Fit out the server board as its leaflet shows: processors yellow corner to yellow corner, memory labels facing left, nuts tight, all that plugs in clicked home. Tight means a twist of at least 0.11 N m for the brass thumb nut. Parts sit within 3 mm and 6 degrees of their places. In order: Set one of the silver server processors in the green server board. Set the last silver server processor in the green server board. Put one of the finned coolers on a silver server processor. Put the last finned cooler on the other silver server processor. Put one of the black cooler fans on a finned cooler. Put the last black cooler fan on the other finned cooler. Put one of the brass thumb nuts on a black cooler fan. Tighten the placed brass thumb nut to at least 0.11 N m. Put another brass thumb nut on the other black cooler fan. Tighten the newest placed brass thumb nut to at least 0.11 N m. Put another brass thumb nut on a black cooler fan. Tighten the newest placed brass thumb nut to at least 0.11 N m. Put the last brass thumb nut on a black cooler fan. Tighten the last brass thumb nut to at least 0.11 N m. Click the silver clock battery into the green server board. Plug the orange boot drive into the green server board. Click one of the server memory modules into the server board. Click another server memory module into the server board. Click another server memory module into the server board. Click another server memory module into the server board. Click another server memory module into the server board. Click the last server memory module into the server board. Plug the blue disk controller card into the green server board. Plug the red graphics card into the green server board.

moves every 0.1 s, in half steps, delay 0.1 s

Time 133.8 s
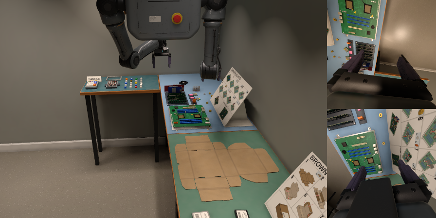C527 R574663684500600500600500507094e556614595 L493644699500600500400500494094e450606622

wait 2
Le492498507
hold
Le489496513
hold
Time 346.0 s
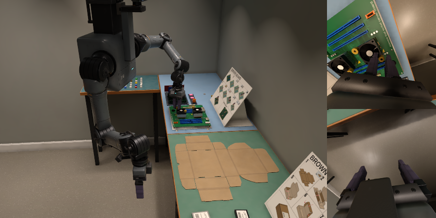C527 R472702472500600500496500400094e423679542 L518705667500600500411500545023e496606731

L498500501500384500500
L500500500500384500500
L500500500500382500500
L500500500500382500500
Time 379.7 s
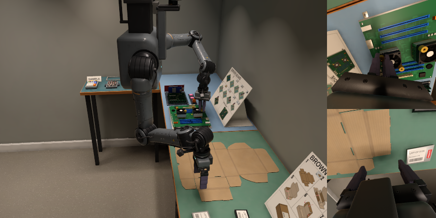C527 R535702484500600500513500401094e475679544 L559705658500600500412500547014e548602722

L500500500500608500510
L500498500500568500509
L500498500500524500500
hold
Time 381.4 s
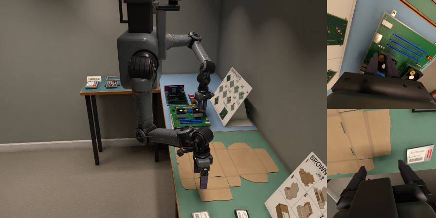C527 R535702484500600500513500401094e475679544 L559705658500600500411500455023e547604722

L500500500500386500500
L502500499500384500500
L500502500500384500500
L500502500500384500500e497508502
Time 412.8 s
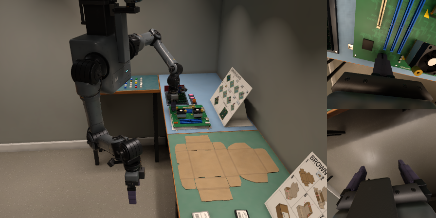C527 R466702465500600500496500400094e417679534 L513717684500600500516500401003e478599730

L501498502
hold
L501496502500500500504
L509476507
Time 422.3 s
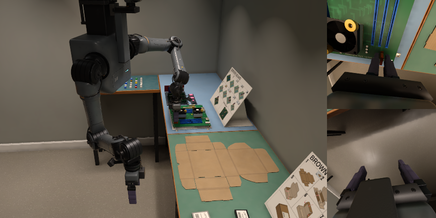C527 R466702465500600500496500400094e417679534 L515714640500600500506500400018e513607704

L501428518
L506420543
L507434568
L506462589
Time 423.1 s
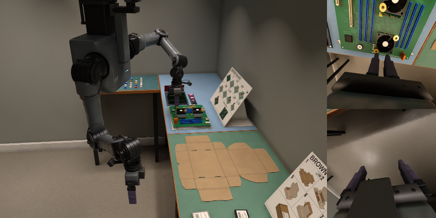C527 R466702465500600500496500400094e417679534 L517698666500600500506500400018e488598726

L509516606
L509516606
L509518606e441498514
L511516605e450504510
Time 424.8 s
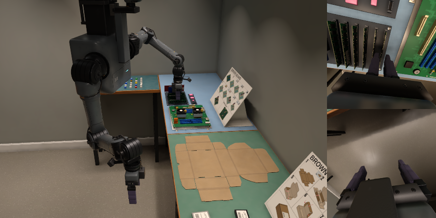C527 R466702465500600500496500400094e417679534 L522712721500600500506500400018e465597734

L502530499
L498526501
L498514501
hold
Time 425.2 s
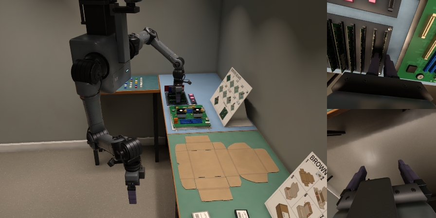C527 R466702465500600500496500400094e417679534 L522718721500600500506500400018e470598733

hold
L500500500500498500482
hold
hold
hold
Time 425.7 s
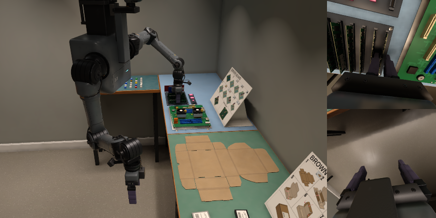C527 R466702465500600500496500400094e417679534 L522719721500600500507500400018e470598733

hold
hold
hold
hold
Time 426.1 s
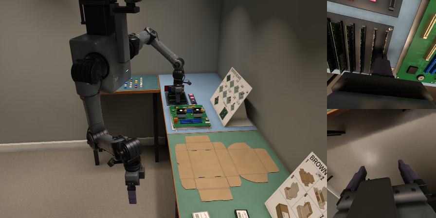C527 R466702465500600500496500400094e417679534 L522719721500600500507500400002e470598733

hold
L500500500500500500500
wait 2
L500492500
L500482500
L500472500
L501464497
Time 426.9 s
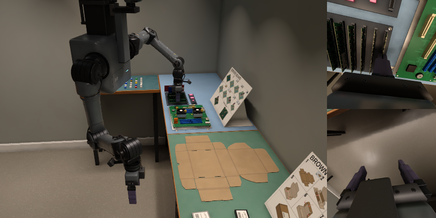C527 R466702465500600500496500400094e417679534 L522716721500600500507500400002e469597733

L503450489
L505440474e474500504
L513450446e498504501
L519466417e526506494
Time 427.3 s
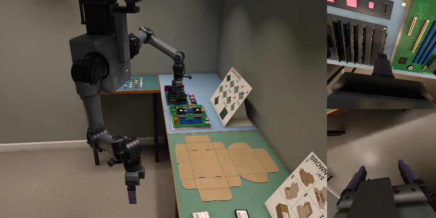C527 R466702465500600500496500400094e417679534 L523705717501600500507500400002e463596734

L521480405
L522484403
L521486405
L521488402
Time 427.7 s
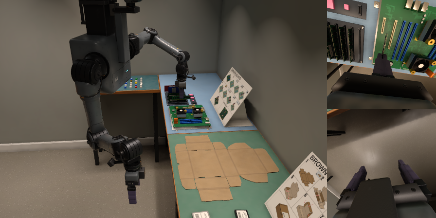C527 R466702465500600500496500400094e417679534 L528700696500600500507500400002e471597732

L521488402
L522486403
L522486403
L520486403
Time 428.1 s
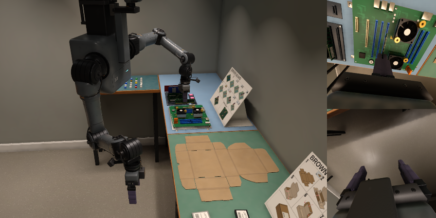C527 R466702465500600500496500400094e417679534 L533697675500600500507500400002e487597726

L520486403e578496447
L521490405e577492441
L523506405
L520528412
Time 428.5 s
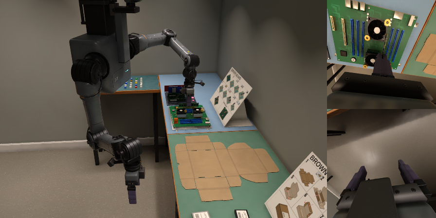C527 R466702465500600500496500400094e417679534 L537695653500600500507500400002e504597715

L513554432
L509570453
L505562476
L501542495
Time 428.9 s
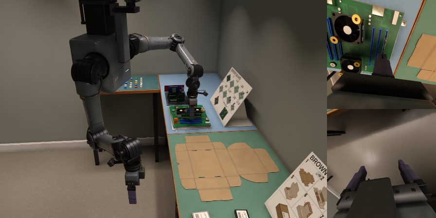C527 R466702465500600499496499400094e417679534 L540709639500600500507500400002e517604699

L501524502
L500512500
hold
hold
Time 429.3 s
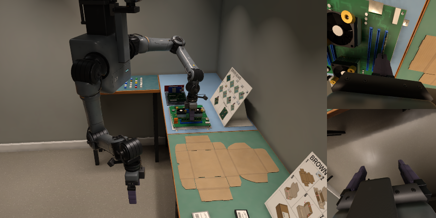C527 R466702465500600500496500400094e417679534 L540712639500600500507500400002e518606699

hold
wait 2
L500502500
L500508500
L497516502
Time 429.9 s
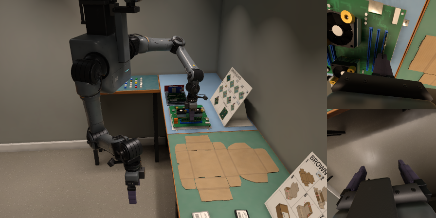C527 R466702465500600500496500400094e417679534 L540713639500600500507500400002e518606699

L493522504
L490526506
L486532504
L487530494
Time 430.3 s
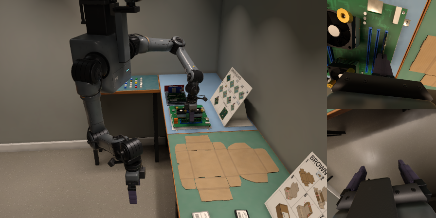C527 R466702465500600500496500400094e417679534 L540714639501600499507499400002e517607699

L487526486
L484528509
L480532530
L481532523
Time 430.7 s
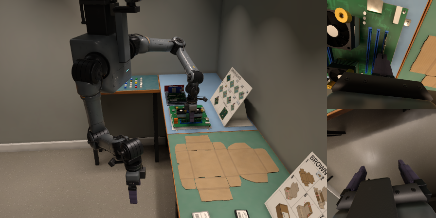C527 R466702465500600500496500400094e417679535 L540715639501600499507498400002e518607698

L485526506e510508485
L491514501e516500479
L499500498
L500498500
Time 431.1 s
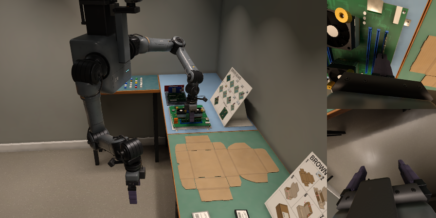C527 R466702465500600500496500400094e417679534 L540715639501600499507499400002e518607699

hold
hold
hold
L500498500500500500500
hold
hold
hold
L500500500
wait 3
L500500500500500500511
hold
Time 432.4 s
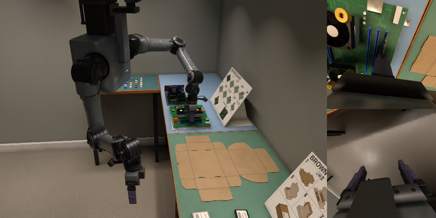C527 R466702465500600500496500400094e417679534 L540715639501600500507500400002e518607698

hold
hold
hold
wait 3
L499464505499500503500
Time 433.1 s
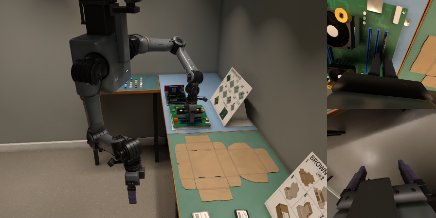C527 R466702465500600500496500400094e417679534 L540715639501600500507500400013e518607698

L496430514
L494422538
L488434563
L481460583
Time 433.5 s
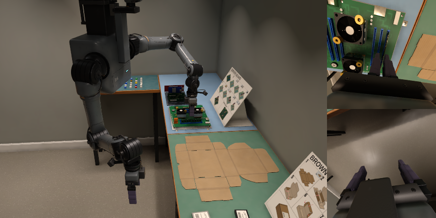C527 R466702465500600500496500400094e417679534 L540703643500600499507499400013e514601704

L478488594
L479506598
L480514600500500500503
L480518600
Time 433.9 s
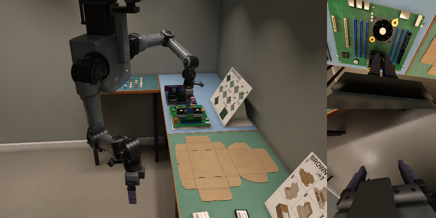C527 R466702465500600500496500400094e417679534 L535698663500600499507499400013e499598719

L480518600502500499500
L480516600
L480516600
L480516600
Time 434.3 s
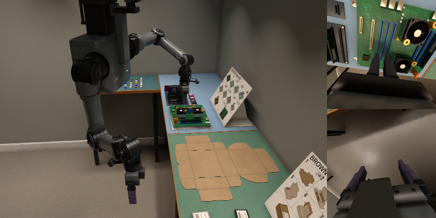C527 R466702465500600500496500400094e417679534 L531702685500600500507500400016e482598728

L480516600
L479516598e445496513
L479516598500500500503e453498511
L480516597e458500508
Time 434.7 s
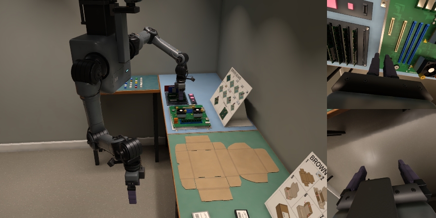C527 R466702465500600500496500400094e417679534 L526706708500600500507500400016e469597733

L482518592
L488522563
L493526536
L499518514
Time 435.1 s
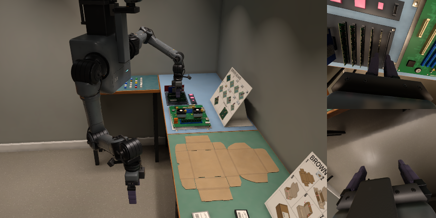C527 R466702465500600500496500400094e417679534 L522710726500600500507500400019e463596734

hold
hold
L498514501
L500528500
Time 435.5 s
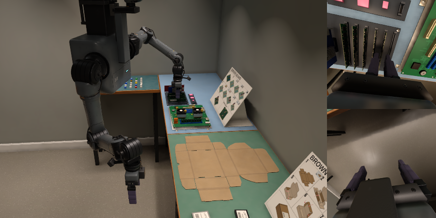C527 R466702465500600500496500400094e417679534 L522712728500600500507500400019e464597734

L501530497
L500524500
L501514502
L500504500
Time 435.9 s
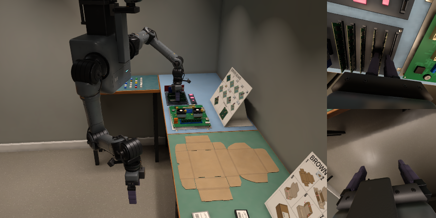C527 R466702465500600500496500400094e417679534 L522718728500600500507500400019e468597733

hold
L498500501500500500481
hold
L500500500
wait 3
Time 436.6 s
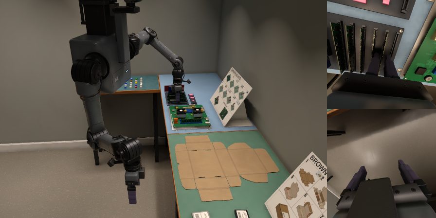C527 R466702465500600500496500400094e417679534 L522719728500600500506500400019e468597733

hold
hold
hold
hold
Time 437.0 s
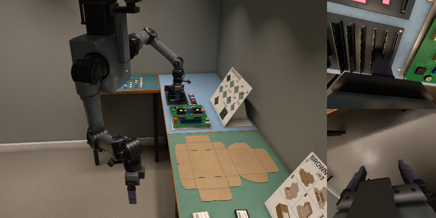C527 R466702465500600500496500400094e417679534 L522719728500600500506500400002e468597733

L500492500
L500482500
L500474500
L501466497500498500500
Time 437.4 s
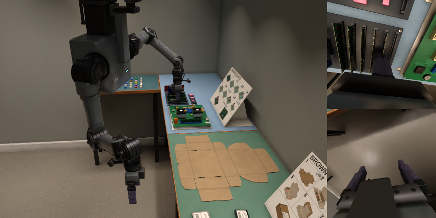C527 R466702465500600500496500400094e417679534 L522717728500600500507500400002e467597733

L503448489500486500500
L505436474500470500500e473502505
L511450452500448500500
L515470431498428501500
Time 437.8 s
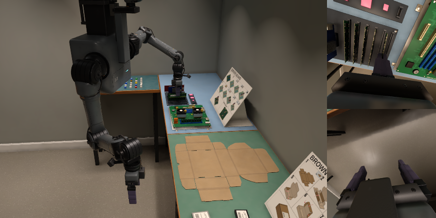C527 R466702465500600500496500400094e417679534 L522706725500600500518500402002e461596735

L517484423499420503500
L516488424501420502500
L517490425500418500500
L516490424500418500500
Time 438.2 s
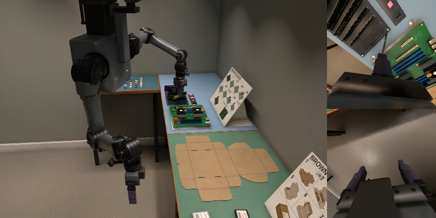C527 R466702465500600500496500400094e417679534 L526701709500600500569500427002e466597734

L517490425500418500500
L517490425498418501500
L516490424498418501500
L516488424500416500500
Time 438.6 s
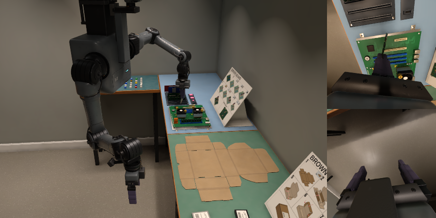C527 R466702465500600500496500400094e417679534 L529699693500600500598500481002e476597731

L516488424500418500500
L517490425500418500500e560496472
L517490425498418501500e561494469
L518488424498418501500e560494465
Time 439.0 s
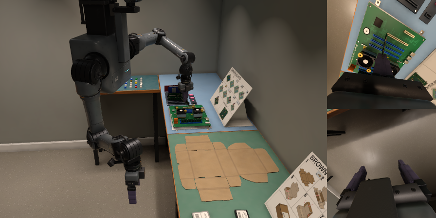C527 R466702465500600500496500400094e417679534 L533696676500600500591500543002e489597725

L517490425500418500500
L516494424500416500500
L514506425500418500500
L516522428500420500500
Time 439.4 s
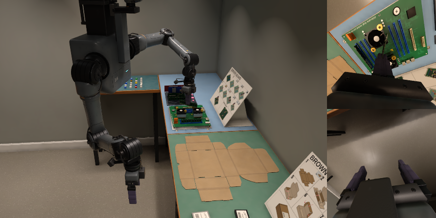C527 R466702465500600500496500400094e417679534 L537694659500600500548500588002e502597717

L515550438498432501500
L509572453498448501500e542528450
L504566475499470498500e525528464
L502546492501488497500e510520485
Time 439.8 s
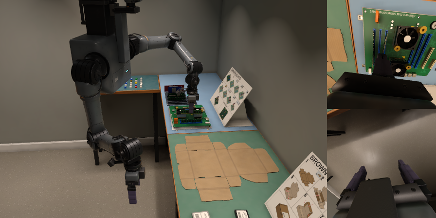C527 R466702465500600499496499400094e417679534 L540705645499600500499500600002e514601705

L500526500
L500512500
L501506502
hold
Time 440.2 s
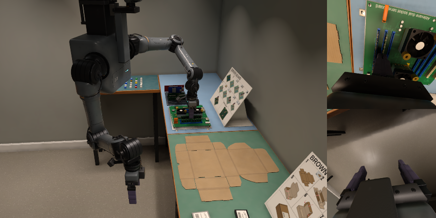C527 R466702465500600500496500400094e417679534 L540712644500600500494500600002e515605702

hold
hold
L500502500
L497506499501498502500
L496514500
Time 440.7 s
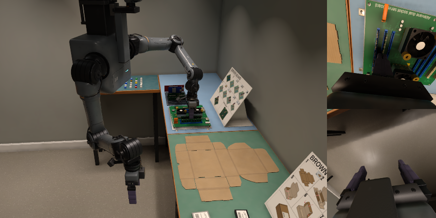C527 R466702465500600500496500400094e417679534 L540712644500600500494500600002e515605702

L494520501
L489526504
L486532504
L487532494
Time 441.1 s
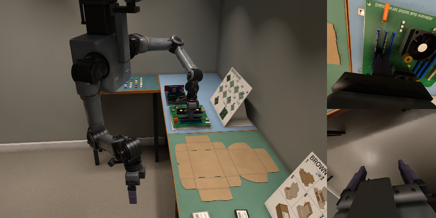C527 R466702465500600500496500400094e417679534 L540714644501600500493500600002e515606702

L487532486
L483536507
L480540530
L481536523
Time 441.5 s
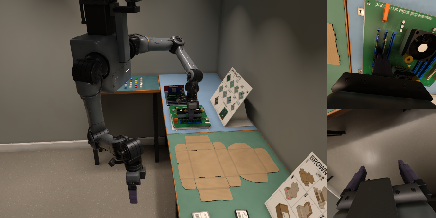C527 R467702465500600500496500400094e417679535 L540714644501600501493499600002e515606702

L485526506
L493512500
L499500498
L502496499
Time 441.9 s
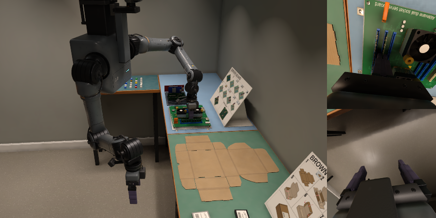C527 R466702465500600500496500400094e417679534 L540715644500600500493500600002e515607702

L500496500501500502500
hold
hold
L500500500500500500500
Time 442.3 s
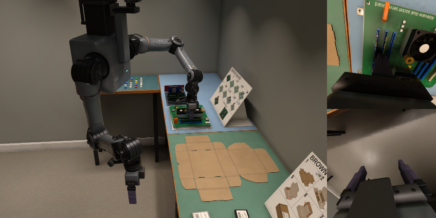C527 R466702465500600500496500400094e417679534 L540715644500600501493499600002e515607702

hold
hold
hold
L500500500500500500511
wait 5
